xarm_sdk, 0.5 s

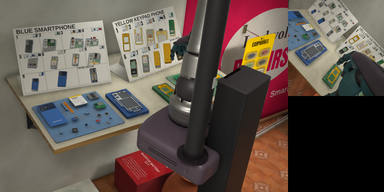R 329 -318 261, 0 0 -100, 100 -1 0, 58, tips 15 -3 124, 15 96 125, 6 44 74, -10 40 67, -21 39 59. Base. Camera -525 971 1042, 53 -66 -53, -75 -66 7
arm.set_servo_cartesian([329.3, -317.8, 261.3, -179.9, 0.0, 89.4])
arm.set_gripper_position(510)
arm.move_thumb(15.3, -3.1, 124.2)
arm.move_index(15.1, 95.6, 125.1)
arm.move_middle(5.9, 43.5, 74.2)
arm.move_ring(-10.2, 40.0, 66.7)
arm.move_little(-21.1, 39.4, 59.4)
base.move(0.0, 0.0, 0.0)

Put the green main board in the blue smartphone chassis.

arm.set_servo_cartesian([409.5, -256.6, 205.2, -180.5, 0.1, 84.4])
arm.set_gripper_position(224)
arm.move_thumb(15.4, 21.2, 114.7)
arm.move_index(16.3, 71.3, 111.7)
arm.move_middle(5.9, 43.5, 72.1)
arm.move_ring(-10.2, 40.0, 64.5)
arm.move_little(-20.8, 39.4, 59.3)
base.move(-0.1, 0.0, 0.0)
